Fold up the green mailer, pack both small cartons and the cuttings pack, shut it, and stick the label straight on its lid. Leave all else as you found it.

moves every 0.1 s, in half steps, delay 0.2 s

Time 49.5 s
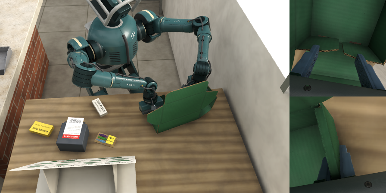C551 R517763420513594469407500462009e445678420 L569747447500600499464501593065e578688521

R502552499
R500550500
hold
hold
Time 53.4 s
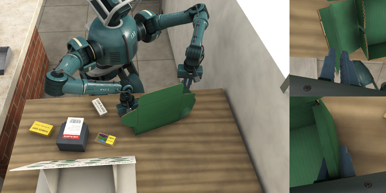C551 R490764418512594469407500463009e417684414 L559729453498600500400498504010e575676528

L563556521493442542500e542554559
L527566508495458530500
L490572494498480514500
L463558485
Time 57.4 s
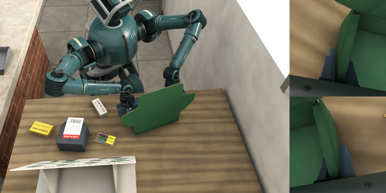C551 R490764418513594469407500463009e417684414 L545762439514594469407501462009e568676515

L504548500e516542492
L504550500e513538491
hold
L504544500
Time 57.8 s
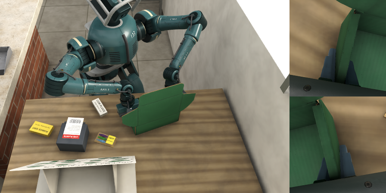C551 R490764418512594469407500463009e417684414 L545763439514594467408500462010e570680515

hold
hold
hold
R499496498497500499517 L504512500502500499517
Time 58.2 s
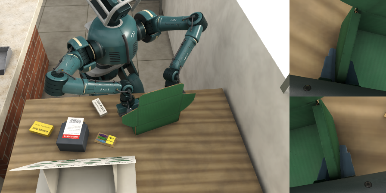C551 R490764418512594469407500463009e417684414 L545763439513594468407500462009e571680515

R497476499 L503480501
R494444505 L501442506
R493422517e476460519 L493414517e498456535
R492416520e477458521 L491412523e496454540
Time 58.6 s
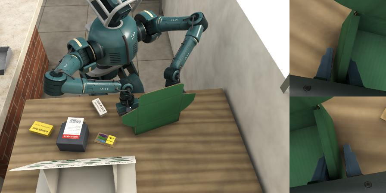C551 R489758418512594468407500463026e415682415 L545758440513594469407500462026e571678518

R488420515501494502500e472468519 L492418527501500502500e499462541
R470436498507476505500 L495430546504500503500
R450452479515458510500 L499444566508500503500
R441464465518446513500 L501456576511500503500
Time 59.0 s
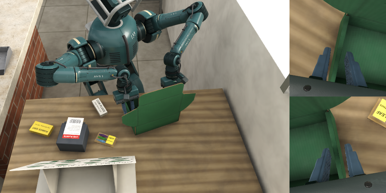C551 R486741421514595471410499456026e406676419 L543740447512594469407500462026e571669528

R443470464518444513500 L501460580512500505500
R464484478511464508500 L502460582512498505500e510488567
R487496493 L503460584512500505500e506490567
L502462585513500504500
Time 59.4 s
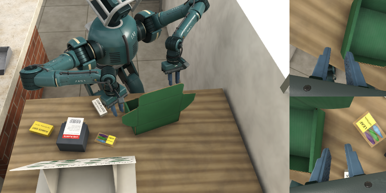C551 R474734414513598488431501427026e392683420 L543730465509597476408500462026e574666543

L502464578511500503500
L500478547508500503500
hold
hold
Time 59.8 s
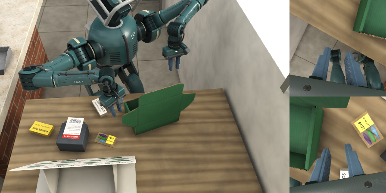C551 R474734415513598488432500427026e392683420 L544722480507598483408500462026e576666555

hold
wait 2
L501500502
R498500501 L499500503
hold
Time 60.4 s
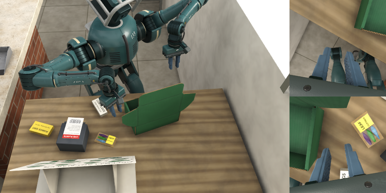C551 R474734414513598488432500427026e392683420 L544723480507599484408500462026e575666555

hold
L500500500
hold
B496502496
B487508484
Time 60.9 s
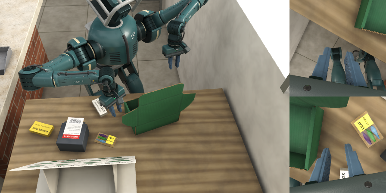C551 R474734415513598488432500427026e392683420 L543722481506599484408500462026e575666555

B474517468
B463524454
B457528446
B456529444
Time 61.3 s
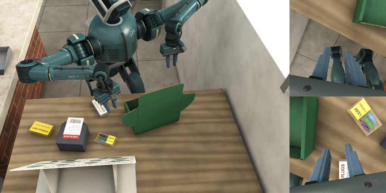C551 R463734426512598487426500433026e381683439 L538723485505599484405500470026e576666557

B460527449
B468521460
B481512476
B494504492
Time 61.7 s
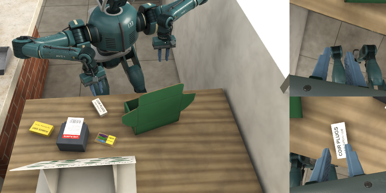C551 R446734448510598485416500445026e367683473 L529722496503598483401500485026e578666560

hold
hold
hold
hold
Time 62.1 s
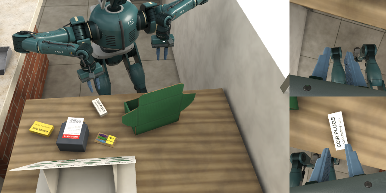C551 R444734450509598485415500447026e366683476 L528723496502599483401500487026e578666560

hold
R500506500500500500514
R500512500500500500529
R500516500
R501524502500500500527
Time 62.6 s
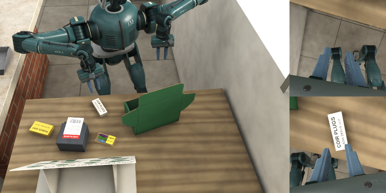C551 R444736450509598485415500447035e366684476 L528722496502599483401500487026e578666560

R501548502
R500566500
R500546500
R500516500
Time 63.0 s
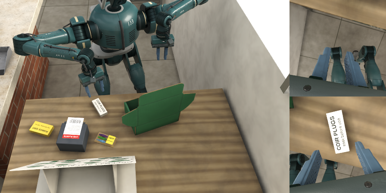C551 R444745450509598485415500447062e366687475 L528723496502599483401500487026e578666560

R500500500500502500500
hold
R500500500
R501506497500500500497
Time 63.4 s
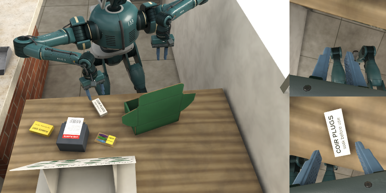C551 R444747450509598485415500447062e366688474 L528723496502599483401500487026e578666560

R510534485
R517560473500500500497e525508478
R514562479e522506482
R506548490500500500497
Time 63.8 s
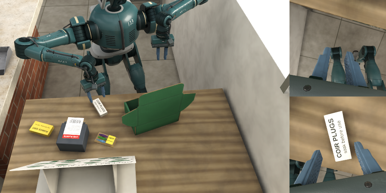C551 R446755447509599485415500447056e369689472 L528722496502599483401500487026e578666560

R502540499
R500536500
R500522500
hold
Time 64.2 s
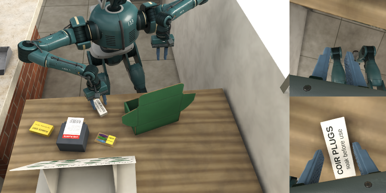C551 R447764445509599485415500447053e371692469 L528723496502599483401500487026e578666560

hold
R500500500500500500497
hold
R500500500500500500497
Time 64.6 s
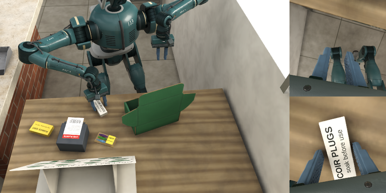C551 R447765445509599485415500447050e371692469 L528723496502599483401500487026e578666560

hold
R500500500500500500497
hold
R500500500500500500497
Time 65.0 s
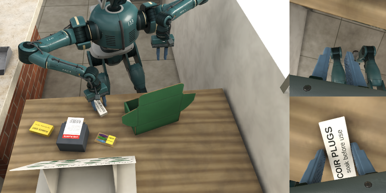C551 R447765445509599485415500447044e371692469 L528723496502599483401500487026e578666560

hold
R500500500500500500497
hold
R500494500
R500468500500500500497
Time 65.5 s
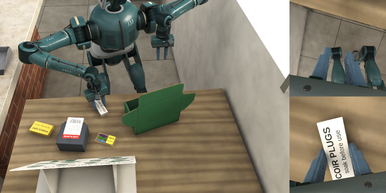C551 R447765445509599485415500447040e371692469 L528723496502599483401500487026e578666560

R500442500
R500456500
hold
R500500500
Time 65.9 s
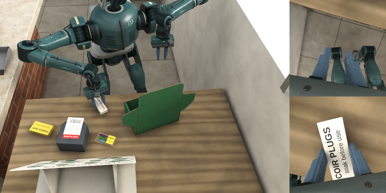C551 R447757445509598485415500447039e370690471 L528722496502599483401500487026e578666560

hold
R504494500
R526458498
R551422494500502500500e545454490
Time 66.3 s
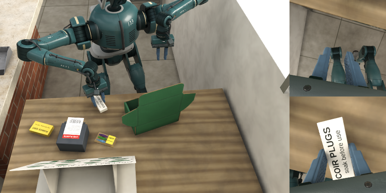C551 R447757446509599485415500447039e370690471 L528723496502599483401500487026e578666560

R573414493e565444486
R584428492500504500500e581452482
R597460492500506500500e595464480
R611486492500508500500
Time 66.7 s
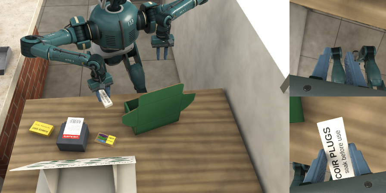C551 R460741444509599485414500449039e384679468 L528722496502599483401500487026e578666560

R617500491500508500500
R615502492499508498500
R614502490499508498500e614502497
R616502489499508498500e617506504
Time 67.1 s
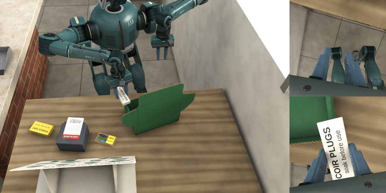C551 R484738442507599485411499454039e409676463 L528723496502599483401500487026e578666560

R616504489499508498500e619516512
R612508489500506500500e617526520
R600528488500506500500e609538522
R584552488499506498500
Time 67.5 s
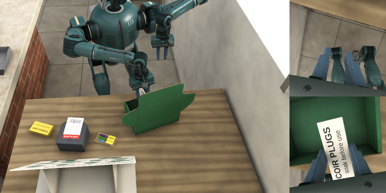C551 R510738440507599485409500459039e436680466 L528723496502599483401500487026e578666560

R548584488
R517602489
R500580491
R498548496
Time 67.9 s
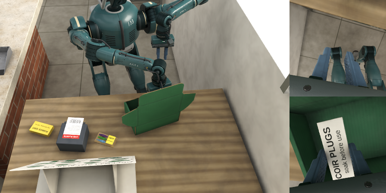C551 R525752439506599485407500462039e450692468 L529723496502599483401500487026e578666560

R499532498e502510499
R499530498500500500516
R499516498
hold
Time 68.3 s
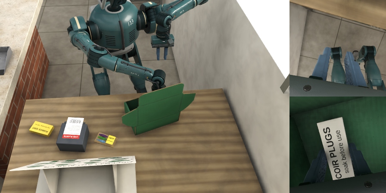C551 R525763438507599484408500462039e450696467 L528723496502599483401500487026e578667560

hold
R500492500
R498454505
R497412511
